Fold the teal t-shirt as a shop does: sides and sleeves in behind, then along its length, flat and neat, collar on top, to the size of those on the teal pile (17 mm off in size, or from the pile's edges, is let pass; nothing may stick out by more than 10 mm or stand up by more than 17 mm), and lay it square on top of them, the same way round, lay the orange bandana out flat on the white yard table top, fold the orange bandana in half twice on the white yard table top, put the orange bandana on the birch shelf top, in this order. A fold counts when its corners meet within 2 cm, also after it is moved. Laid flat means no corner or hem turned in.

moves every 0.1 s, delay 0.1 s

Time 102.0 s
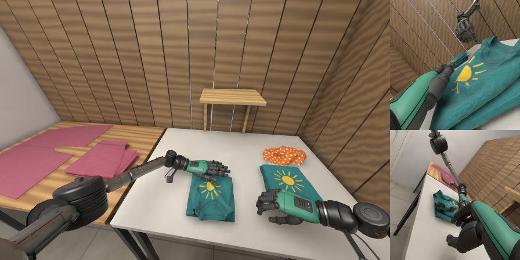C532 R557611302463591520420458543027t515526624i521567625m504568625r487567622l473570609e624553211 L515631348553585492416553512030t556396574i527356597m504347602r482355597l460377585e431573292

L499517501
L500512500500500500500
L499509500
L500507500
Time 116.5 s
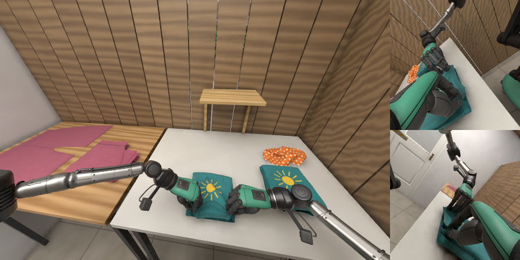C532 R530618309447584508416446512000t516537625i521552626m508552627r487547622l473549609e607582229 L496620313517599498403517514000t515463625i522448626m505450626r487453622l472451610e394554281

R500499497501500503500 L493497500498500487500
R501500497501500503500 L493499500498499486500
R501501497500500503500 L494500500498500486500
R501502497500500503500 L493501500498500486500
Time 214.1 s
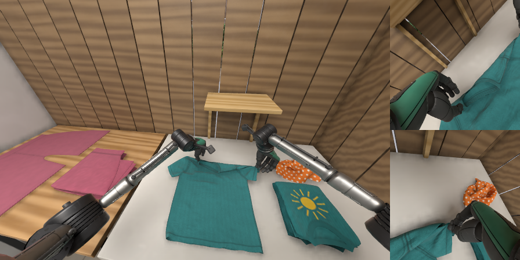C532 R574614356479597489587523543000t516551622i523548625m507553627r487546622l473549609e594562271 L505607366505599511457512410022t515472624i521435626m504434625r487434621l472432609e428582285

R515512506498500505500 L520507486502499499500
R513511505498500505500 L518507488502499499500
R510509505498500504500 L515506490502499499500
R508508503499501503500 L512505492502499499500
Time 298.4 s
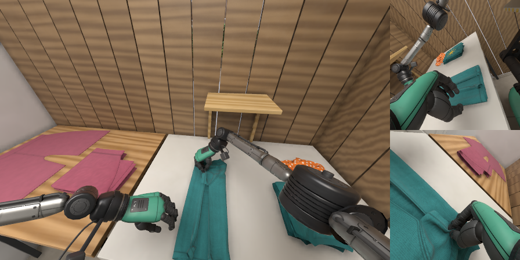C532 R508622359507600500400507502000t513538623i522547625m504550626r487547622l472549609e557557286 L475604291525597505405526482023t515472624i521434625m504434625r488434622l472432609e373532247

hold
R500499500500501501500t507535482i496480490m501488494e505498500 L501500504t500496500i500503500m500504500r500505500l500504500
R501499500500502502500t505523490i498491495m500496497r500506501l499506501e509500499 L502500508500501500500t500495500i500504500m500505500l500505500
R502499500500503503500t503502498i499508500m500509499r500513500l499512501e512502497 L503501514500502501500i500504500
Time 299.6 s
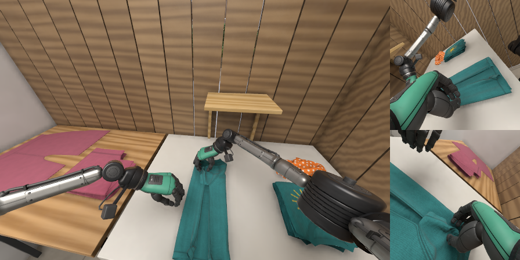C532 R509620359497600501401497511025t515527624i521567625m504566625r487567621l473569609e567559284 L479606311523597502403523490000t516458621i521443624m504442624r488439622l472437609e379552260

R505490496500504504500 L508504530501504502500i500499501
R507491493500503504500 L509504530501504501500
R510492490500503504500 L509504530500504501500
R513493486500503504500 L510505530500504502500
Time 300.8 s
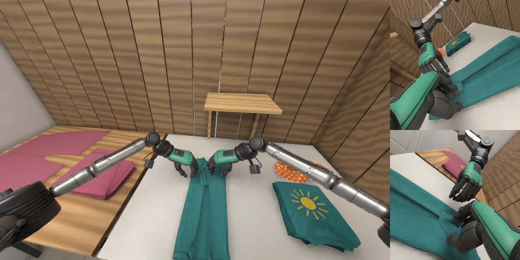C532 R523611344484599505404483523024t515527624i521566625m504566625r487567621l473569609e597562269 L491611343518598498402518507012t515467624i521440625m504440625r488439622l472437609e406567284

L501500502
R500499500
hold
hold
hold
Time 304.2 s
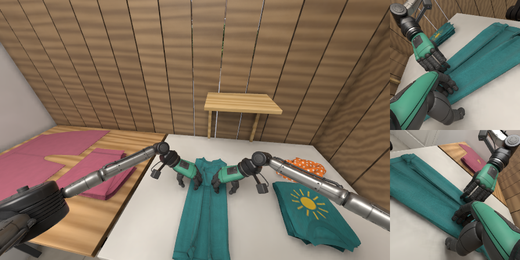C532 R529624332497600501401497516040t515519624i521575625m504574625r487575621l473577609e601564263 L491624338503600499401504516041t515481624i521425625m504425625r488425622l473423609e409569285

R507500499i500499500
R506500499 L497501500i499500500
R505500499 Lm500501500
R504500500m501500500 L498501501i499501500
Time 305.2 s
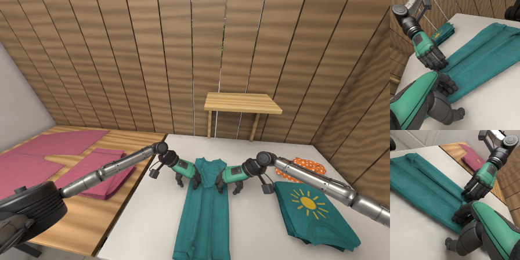C532 R533624332497600501401497516040t515519624i521574625m504575626r487575621l473577609e603563262 L489624338504600499401504516041t515481624i521425625m504425625r488425622l473423609e408569285

R500496500500501500500 L499496500500499500500i500502500
R500492500500502500500m500499499 L499492501500498500500
R500489500500503500500 L500488501500497500500
R500486501500504500500 L501486501500496500500i500499500m500499500
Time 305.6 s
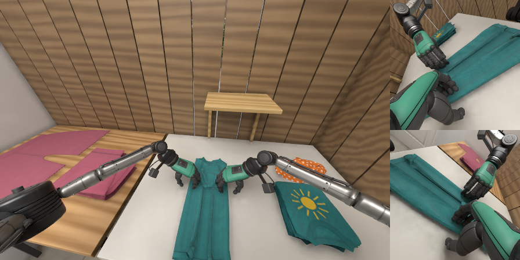C532 R533622332497600501402497517040t515519624i521574625m504574625r487575621l473577609e604562262 L489622338504600499401504514039t515481624i521427625m504427625r488425622l473423609e407568285

R500485501500505500500m500501500 L501485501500495500500
R501486504500506500500 L501486504500494500500
R501489509500506500500 L502489509500494500500
R501491517500506500500 L504492517500493500500
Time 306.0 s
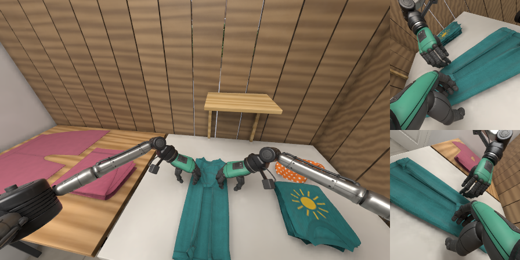C532 R533617333497600501403497525040t515519624i521574625m504574625r487575621l473577609e606560261 L489617340503600499400503507040t515481624i521426625m504426625r488425622l473423609e406566285

R501493525500507500500 L507494526500493500500
R502495531500507500500 L509495532500493500500
R502497532500507500500 L509497533500494500500
R503498532500506500500e483496517 L509499533501494500500
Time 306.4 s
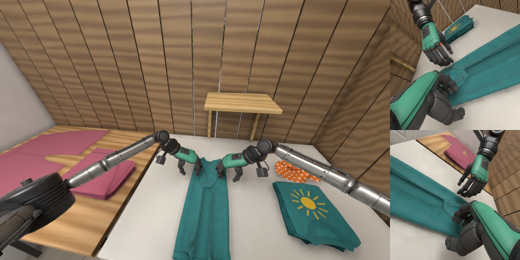C532 R534614343497600501406497533040t515519624i521574625m504574625r487575621l473577609e602559265 L492614350504600499400504497040t515481624i521426625m504426625r488425622l473423609e411566289

R502501532500506500500e482496517 L509501533501493500500
R502503531501506500500e481498516 L509503532501493500500
R501506527501507499500i500501500 L508505529501493500500
R502505522501507499500 L506506523501494500500
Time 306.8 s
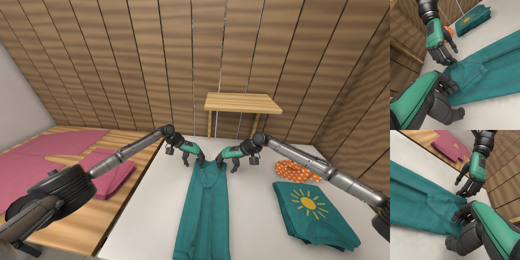C532 R535615356496600501409496541040t515519624i521574625m504574625r487575621l473577609e595559272 L496615363504600500401504488040t515481624i521426625m504426625r488425622l473423609e421565294

R501508513500507500500 L504507513501494500500
R501510505500506500500 L501510505501494500500
R500512501501506500500 L500512501500494500500
R500513500501505500500 L500513500500494500500
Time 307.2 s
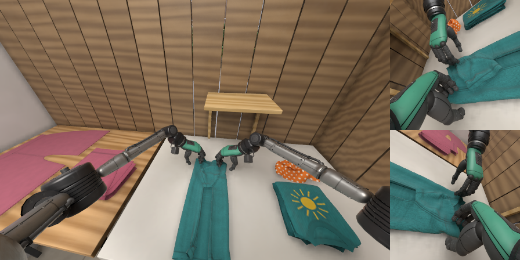C532 R535618361497600501413497550041t515519624i521575625m504575625r487575621l473577609e590559275 L497619368504600501402504480040t515481624i521426625m504426625r488425622l473423609e427565296

R500514500500505500500 L500512501500495500500
R500512500500504500500 L500511500501496501500
R500508500 L500508500
R500505499500502500500 L500505499500499500500
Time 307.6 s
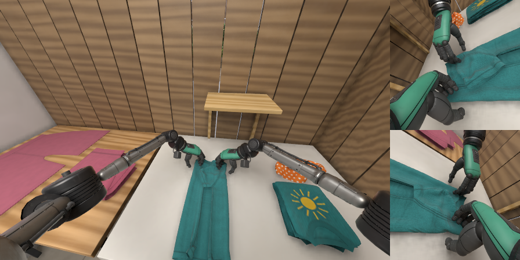C532 R535624361497600502417497555041t515519624i521575625m504575625r487575621l473577609e590562274 L497624369503600501404503473040t515481624i521426625m504426625r488425622l473423609e427567295

R500502500500501500500 Le499498501
hold
Ri500499500
Lr499499499
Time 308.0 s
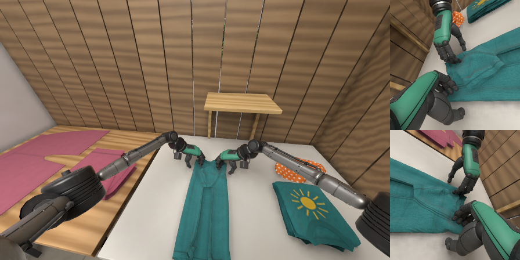C532 R535624361497600502417496556040t515519624i521575625m504574625r487575621l473577609e590562274 L497624369504600501404504473040t515481624i521426625m504426625r488425622l473423609e426567295

hold
R501501500m500500501 L499501500
L497501501i499500500m500499501
R502501500 L496501501
R503501500 L495501501
R503501501 L494501501r501501501
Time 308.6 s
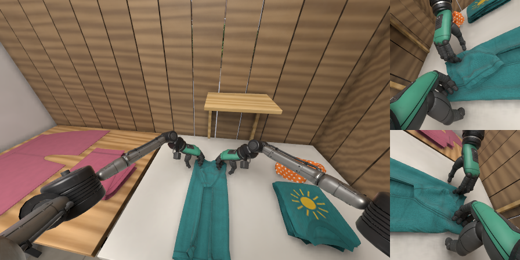C532 R535624361497600502417496556040t515519624i521574625m504574626r487575621l473577609e590562274 L496624369504600501404504473041t515481624i521426625m504425626r487424621l473423609e426567295

R503501501 L494501501
R503501500m499500500 L495501501i501500500m500501500
L496502500
hold
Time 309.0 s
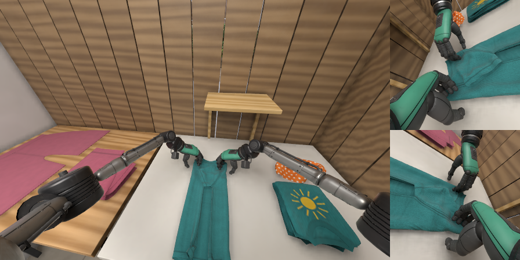C532 R536624361497600502417496556040t515519624i521574625m504575626r487575621l473577609e590562273 L495624369504600501404504473041t515481624i520425625m504424626r488425622l473423609e425567295

Rm500499500 L499501500m500502499
Li500501500
hold
Ri500500501
R501500501t500504501i500495501m500494500r500495500l500494500 L499499500t500495500i500505500m500505500r500506500l500505500
R501497501i500494500 L499497500
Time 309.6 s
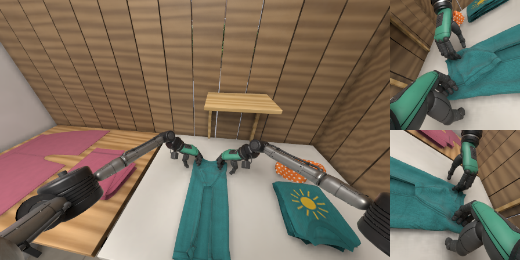C532 R537624361497600502417496556040t515519624i521574626m504575626r487575621l473577609e591562273 L494624369504600501404504473040t515481624i521425625m504426625r488426622l473423609e425567295

R501493500500500500500t500504500i500493499l500494500 L499493500500499500500t500495500i500505500r500506500l500505500
R500489499t500505500m500496500r500496500 L500489500500499499500t500498500r500504500l500504500
R500485499501500501500t500506499i500495499m500498499r500492500l500494500 L500485499501500499500t501492498i500505499m500502500r500504500l500505500
R499483499t500501500i500499500m500498500r500499500l500499500 L500483498501500498500t500498500i500502500r499500500l500501500
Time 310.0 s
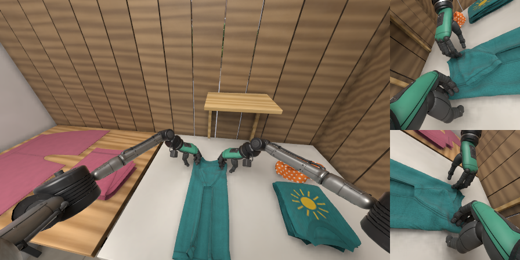C532 R537621361497600502417496556028t515525624i521567625m504568626r487569621l472570609e592561273 L494621369504600501404504472030t515476624i521431625m504430625r488433622l473430609e424566294

R501483496501500501500t500503500i500499500m500498500r500497500l500498500 L498483497t500494499i500503499r500503500l500503500
R502484492501500502500t501509498i500496499m500496499r500496500l500497500e513492493 L496485493500500498500t501487497i499507498m500504499l500503500
R504485485501500502500t500501500i500501500m501500500r500501500l500502500 L493485486t500499500i500501500m500501500r500499500l500499500
R507486476501500502500m500501500 L488486476500500498500t499505501i500498501
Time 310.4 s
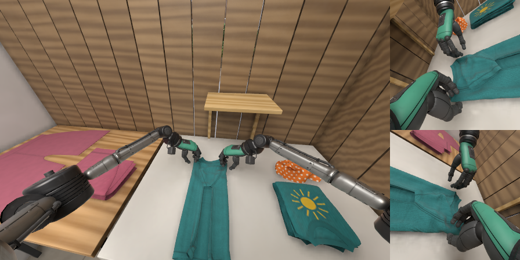C532 R537615359494600504417493556018t516531623i521564625m504565625r487563621l472566609e595559271 L493615367506600502404507472015t516465622i521437624m504434625r488436622l472434609e420565294

R508488467t499495501 L485488468500500498500t499509502
R508489462501500502500l500501500 L483489463500500498500
R506490461 L483490462500500498500
R504493462500500502500 L485493463500500498500e466492477
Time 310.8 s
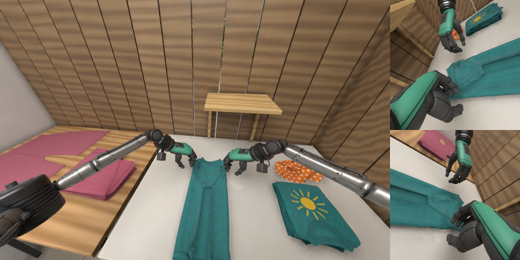C532 R540610346492600506417491556024t515527624i521567625m504566625r487567621l472569609e606557262 L487610355509600503404509472025t515473624i521434625m504433625r487433622l472431609e407565287

R502495463500500502500 L487495464
R501496464 L488496465500501498500
R500497463501500501500 L489497465
R498497462501500502500 L490498464500500498500
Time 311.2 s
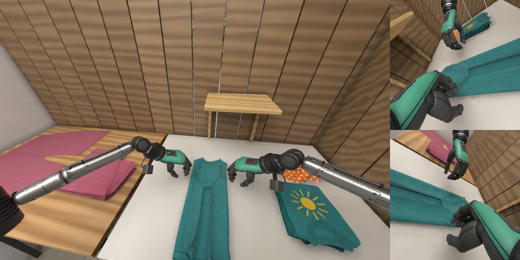C532 R541608331491599507418489556025t515527624i521567625m504566625r487567621l472569609e615555251 L482608340511599504404512473025t515473624i521433625m504433625r487433622l472431609e394562277

R498499464e514490476 L491498466
R498499471 L492499471
R498499481500500501500 L495500481499500499500
R498500491 L498500492
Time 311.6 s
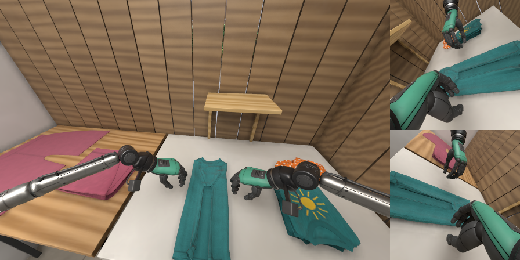C532 R540607318489599508418487556025t515527624i521567625m504566625r487567621l472569609e621552241 L478607327512599504405513473025t515473624i521433625m504433625r487433622l472431609e385557268

hold
hold
L500500500
B499500500
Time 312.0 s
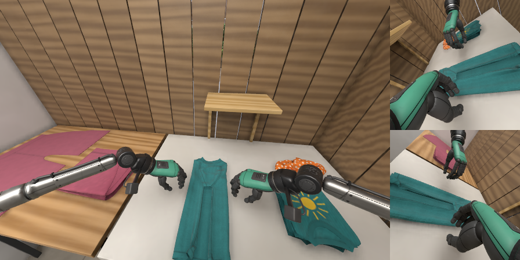C532 R540608317489599508418486556025t515527624i521567625m504566625r487567621l472569609e621551239 L478608326513599503405514472025t515473624i521433625m504433625r487433622l472431609e384556266

B490500500
B475500500
R500498497 B460500500
B456500500
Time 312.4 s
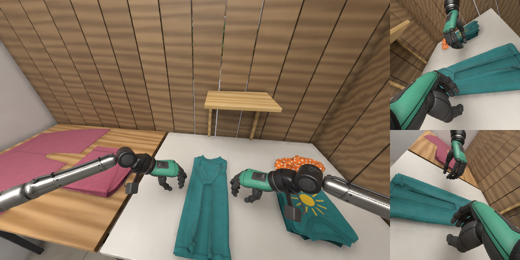C533 R540608316488599507418487556025t515527624i521567625m504566625r487567621l472569609e621551239 L478608325513599502405513472025t515473624i521433625m504433625r487433622l472431609e384556266

B462500500
B478500500
hold
hold
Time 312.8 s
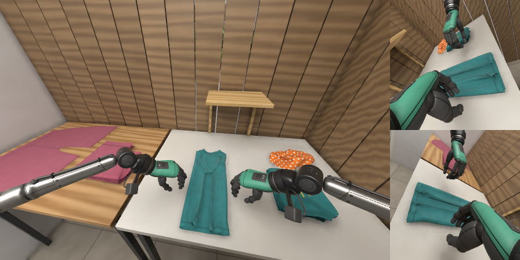C531 R540607318489599509418486556025t515527624i521567625m504566625r487567621l472569609e622552242 L478607327513599504405514472025t515473624i521433625m504433625r487433622l472431609e384556270

hold
hold
hold
hold
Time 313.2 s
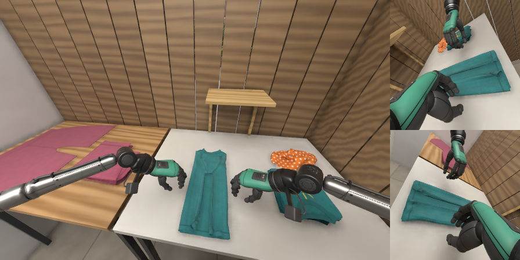C532 R540608316489599508418486556025t515527624i521567625m504566625r487567621l472569609e621551239 L478608326513599503405514472025t515473624i521433625m504433625r487433622l472431609e384556266

hold
hold
hold
hold
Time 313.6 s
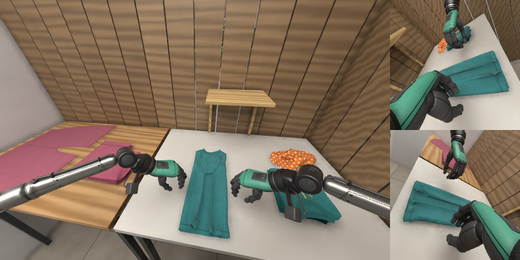C532 R540608316489599508418486556025t515527624i521567625m504566625r487567621l472569609e621551239 L478608326513599503405514472025t515473624i521433625m504433625r487433622l472431609e384556266

R496499495500501500500t500501500i500501500r500498500l500499500 L502499494500499500500t500499500r500501500l500501500
R492500491500503499500t500505499i500499500m500499500 L504500489500497501500t500495499i500502500m500501500
R488502486499505499500t500501500r500499500l500499500 L507502483499495501500t500499500i500501500
R485503483498507499500t500503500i500499500 L509503479499493501500t500496499i500502499
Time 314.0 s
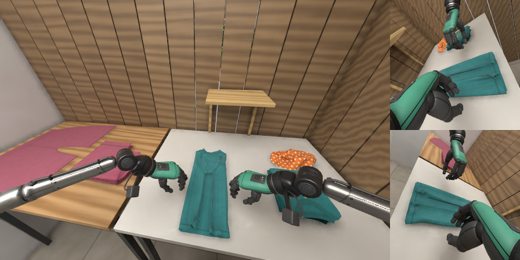C532 R538608314490599508420487558022t515529624i521567625m504566625r487566621l472569609e621551239 L479608324512599504406513470022t515471624i521434625m504433625r487434622l472432609e384556266

R482504480498508499500t500506498i500497499m500498499 L510504475499492502500t500501500i500500501m500501500
R480504479499509498500t500499500i500499500m500499500 L511505473500491502500t500498500i500501500
R481506480499510498500m500500501 L510507474499490502500t501495499i500503499m500501500
R483507482498510499500i500501501m500501501 L509508476499490502500t500502501i500500499
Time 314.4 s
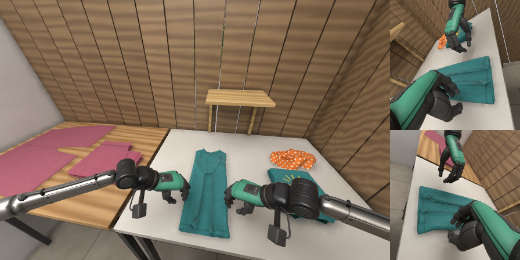C532 R531610307492599507427490567018t515531623i521565625m504565625r487566621l472568609e621553238 L483610314510599504409510459020t515470624i521435625m504434625r487434622l472432609e382556264

R485509484498510499500 L508508480499490502500
R487510485498510498500 L507509482499490502500i500498501
R489510487498510498500 L506510484499490502500i500499501
R491510489499509499500 L505512486499491502500
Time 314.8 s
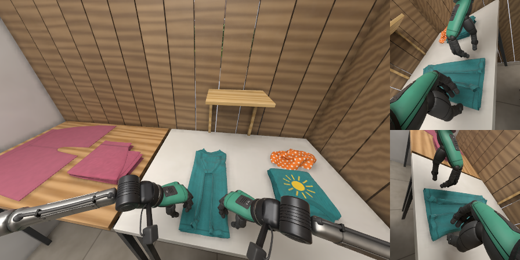C532 R526614300495600505437493577022t515529624i521565626m504565626r487566621l472568609e619559239 L486613306507600503416507446022t515471625i521435625m504435625r487434622l472432609e383559262

R493512491499509499500 L504512488499491502500
R495513493498508498500 L503512491499492502500
R497511495498506498500 L502510494500494502500
R498508497499504499500 L501508497500496501500
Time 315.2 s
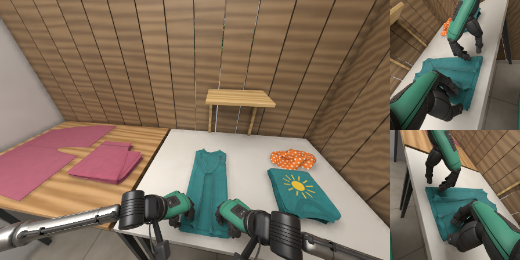C532 R523618297498600503446496584022t515529624i521565626m504565626r487566621l472568609e616565240 L487618301504600503423504437022t515472625i521435626m504435625r487434622l472432609e385564261

L500504498
hold
hold
hold
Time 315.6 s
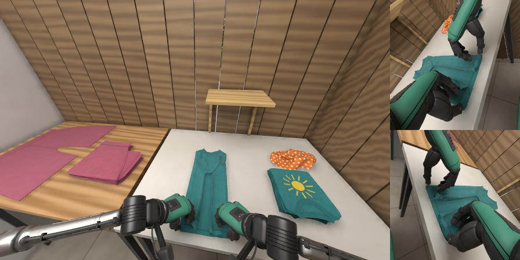C532 R523620296498600503449497586022t515529624i521565626m504565626r487566621l472568609e615567240 L488620301503600503425504435022t515472625i521435626m504435625r487434622l472432609e385566261

R501502500 L500502500
R501504499 L499504501
R501506499 L499506500
R501507499 L499507500
R501508499e501499499 L499508500
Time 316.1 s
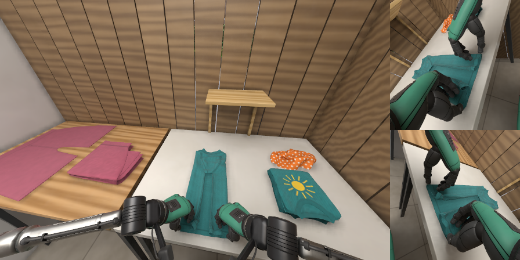C532 R523621296498600503448497586022t515529624i521565626m504565626r487566621l472568609e615567240 L487621301503600503424504435022t515472625i521435626m504435625r487434622l472432609e385566260

R502509499e501499499 L499508501
R502507499 L499507501
R501506499 L499506500
hold
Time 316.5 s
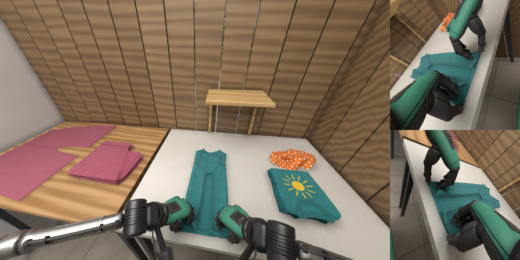C532 R524625296498600503448497586022t515529624i521565626m504566626r487566621l472568609e615567239 L487625301503600503424504435022t515472625i521435626m504435625r487434622l472432609e386567260

Lm500499501
hold
Lr500501499
hold
R501502499501500500500 L499503500500500500500
R501502499502500501500 L499503500502500498500m500498501
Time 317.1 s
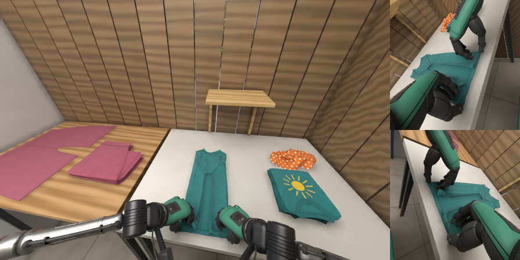C532 R524625296498600503448496586022t515529624i521565626m504565625r487566621l472568609e615567239 L487625301504600503424505435021t515472625i521435625m504435625r488435621l472432609e385567260

R501502499503500502500 L499503500503500497500i500499500
R501503499503500503500 L498504500503499496500t500500499r500499501
R500503499503500502500 L499504500503499496500
Rm501500500 L499504500502500498500
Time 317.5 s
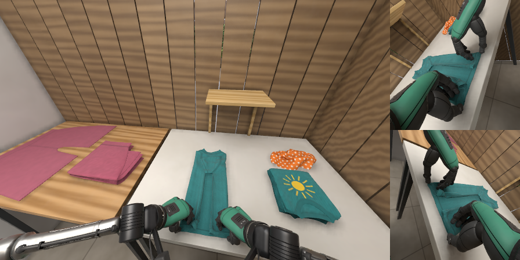C532 R524625296495600508448491585022t515529624i521566626m504566625r487566621l472568609e616567237 L487625301508599507425510435022t515472624i521435625m504435625r488434621l472432609e384566258

Rt500499501
Lt501499500i500501499m500501499r500505500l500505500
Lt501495499i500504499m500502499r500506500l500506500
Rt501501501i500497500m500498500r500498500l500498500 Lt501489498i500507499m500504499
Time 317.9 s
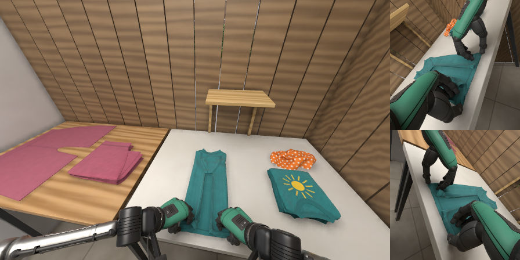C532 R524625296495599509448489585021t515529624i521566626m505566625r487566621l472568609e616567237 L487625301509599509425513435022t515471623i521435625m504435625r487435622l472433609e383565257

R500503501t501504500i500494500m499495500r500495500l500495500 L501503501499500500500t502479493i499512497m500506498
R499503503t500505500 L502503502t504470487i499517494m500509497r500502500l500502500
R499504504t500506500i500494500m500495500r500495500l500495500 L502502502499500501500t504474487i499516493m500509497r500503500l500503500
R498503504499501500500t500506500i500494500m500495500r500495500l500495500 L502502503499500502500t503479489i500515494m500507498
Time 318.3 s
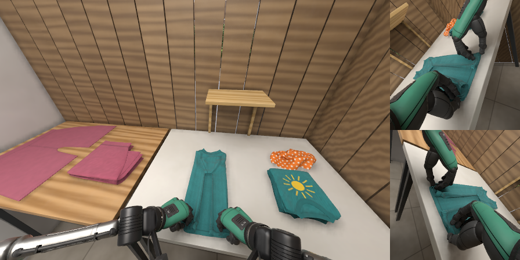C532 R523625296495599509448490585015t515531625i521561626m504562625r487562621l472564609e616567237 L487625301509599508425512435000t516456619i520442623m504441623r488440622l472438609e384566257

R499503504t500506500i500494500m500495500r500495500l500495500 L502502503t503479489i500516494m500506499r500503500l500503500
R498504504t500506500i500493500m500495500r500495500l500495500 L502502504499500501500t503478489i500517494r500503500l500503500
R499503503t500506499i500493499m500495500r500495500l500495500 L502502503498500501500t503478488i498518493m501506498r500503500l500503500
R499504503499500499500t500507499i500493498m500495500r500495500l500495500 L503503503t503477488i498518493m501507498r500503500l500503500
